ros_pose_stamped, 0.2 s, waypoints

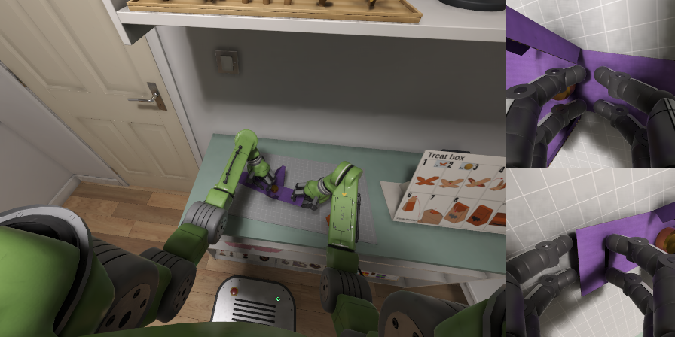R 485 -134 829, 12 36 -93, 29 88 38, 30, tips 19 -24 146, 18 22 146, -18 22 146, -18 -22 146. L 536 16 823, -11 -36 -93, 29 88 -37, 7, tips 19 10 146, 18 -12 147, -18 -11 146, -18 11 147. Base. Camera 105 11 1533, 58 9 -81, 15 -99 0
right_pose: {position: {x: 0.4851, y: -0.1345, z: 0.8287}, orientation: {x: 0.155, y: 0.969, z: 0.190, w: 0.030}}
right_gripper: {position: 0.0300}
right_thumb: {thumb_x: 0.0187, thumb_y: -0.0239, thumb_z: 0.1459}
right_index: {index_x: 0.0184, index_y: 0.0221, index_z: 0.1460}
right_middle: {middle_x: -0.0184, middle_y: 0.0223, middle_z: 0.1457}
right_ring: {ring_x: -0.0184, ring_y: -0.0221, ring_z: 0.1459}
left_pose: {position: {x: 0.5359, y: 0.0157, z: 0.8233}, orientation: {x: -0.156, y: -0.969, z: 0.188, w: 0.028}}
left_gripper: {position: 0.0068}
left_thumb: {thumb_x: 0.0185, thumb_y: 0.0104, thumb_z: 0.1458}
left_index: {index_x: 0.0184, index_y: -0.0124, index_z: 0.1469}
left_middle: {middle_x: -0.0184, middle_y: -0.0114, middle_z: 0.1464}
left_ring: {ring_x: -0.0184, ring_y: 0.0110, ring_z: 0.1467}
base: {forward: 0.0000, left: 0.0000, turn_left: 0.000}

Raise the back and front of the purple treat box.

right_pose: {position: {x: 0.4880, y: -0.1272, z: 0.8300}, orientation: {x: 0.155, y: 0.969, z: 0.190, w: 0.030}}
right_gripper: {position: 0.0297}
right_thumb: {thumb_x: 0.0187, thumb_y: -0.0239, thumb_z: 0.1469}
right_index: {index_x: 0.0184, index_y: 0.0241, index_z: 0.1470}
right_middle: {middle_x: -0.0184, middle_y: 0.0243, middle_z: 0.1467}
right_ring: {ring_x: -0.0184, ring_y: -0.0241, ring_z: 0.1469}
left_pose: {position: {x: 0.5346, y: 0.0154, z: 0.8200}, orientation: {x: -0.155, y: -0.969, z: 0.188, w: 0.030}}
left_gripper: {position: 0.0083}
left_thumb: {thumb_x: 0.0185, thumb_y: 0.0125, thumb_z: 0.1468}
left_index: {index_x: 0.0184, index_y: -0.0119, index_z: 0.1461}
left_middle: {middle_x: -0.0184, middle_y: -0.0116, middle_z: 0.1470}
left_ring: {ring_x: -0.0184, ring_y: 0.0119, ring_z: 0.1464}
base: {forward: 0.0000, left: -0.0001, turn_left: 0.000}
